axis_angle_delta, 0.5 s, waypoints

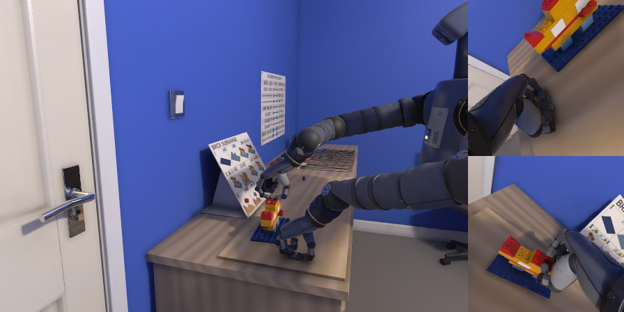R 590 75 112, 1 0 -100, 99 -10 1, 8, tips 18 31 107, 18 63 108, 6 43 75, -10 40 66, -21 39 59. L 513 238 6, 0 0 -100, -96 26 0, 16, tips 16 -24 107, 17 -66 108, 6 -45 63, -10 -43 56, -22 -42 51. Base. Camera 496 1068 440, 21 -96 -18, -98 -21 -1

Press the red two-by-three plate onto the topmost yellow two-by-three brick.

right position: -0.7 -5.2 1.9; rotation: -0.06 0.08 -1.00 2.1; gripper: 2.6; thumb: -0.1 -1.0 0.0; index: -0.2 1.3 -0.1; middle: 0.0 0.0 0.0; ring: 0.0 0.0 0.0; little: 0.1 0.0 -0.1
left position: 0.3 -0.5 6.3; rotation: -0.50 0.21 0.84 1.8; gripper: 0.1; thumb: -0.1 -0.7 -0.5; index: 0.2 1.2 -0.5; middle: 0.0 0.0 0.1; ring: 0.0 0.1 0.0; little: 0.1 0.1 0.1
base: 0.0 0.0 0.0
